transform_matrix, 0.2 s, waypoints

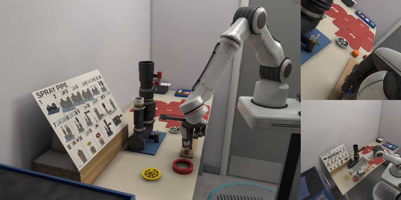R 469 235 51, -1 -10 -99, -10 -99 10, 0, tips 21 57 176, 34 78 178, 9 75 177, -14 58 85, -30 58 77. Base. Camera 526 1194 586, 11 -94 -32, -99 -12 1
matrix: 0.995 -0.100 -0.014 0.469 -0.101 -0.989 -0.104 0.235 -0.003 0.104 -0.995 0.051; gripper: 0.000; thumb: 0.021 0.057 0.176; index: 0.034 0.078 0.178; middle: 0.009 0.075 0.177; ring: -0.014 0.058 0.085; little: -0.030 0.058 0.077
base: 0.000 0.000 0.000

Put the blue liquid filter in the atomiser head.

matrix: 0.995 -0.101 -0.014 0.468 -0.102 -0.989 -0.104 0.235 -0.003 0.105 -0.994 0.077; thumb: 0.023 0.066 0.173; index: 0.032 0.071 0.176; middle: 0.009 0.072 0.175; ring: -0.014 0.059 0.081; little: -0.031 0.059 0.072
base: 0.000 -0.001 0.000
